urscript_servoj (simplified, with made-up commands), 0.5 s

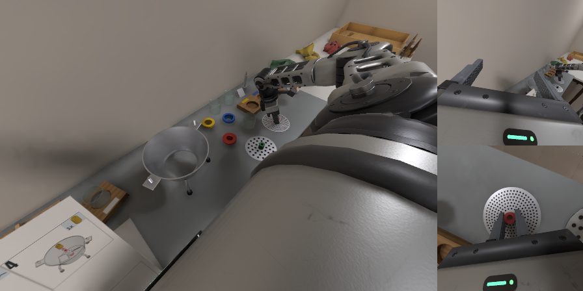R joints 44 78 -74 71 -108 81 142, 276 -622 19, -37 -27 -89, -58 81 0, 21. L joints 19 63 62 122 -61 87 -7, 279 340 560, 74 -67 -8, -67 -73 -16, 110. Torso joints 467. Base. Head -46 52. Camera 92 -54 513, 43 -44 -79, -72 -70 0
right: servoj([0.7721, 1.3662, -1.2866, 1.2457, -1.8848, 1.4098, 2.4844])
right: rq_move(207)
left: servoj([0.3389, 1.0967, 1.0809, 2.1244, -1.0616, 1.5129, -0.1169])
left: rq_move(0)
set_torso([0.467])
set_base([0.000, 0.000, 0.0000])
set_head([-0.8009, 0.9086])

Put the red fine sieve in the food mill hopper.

right: servoj([0.8285, 1.4671, -1.2405, 1.4091, -1.8941, 1.5201, 2.4632])
right: rq_move(229)
left: servoj([0.3389, 1.0958, 1.0818, 2.1239, -1.0614, 1.5140, -0.1174])
set_head([-0.7993, 0.9076])
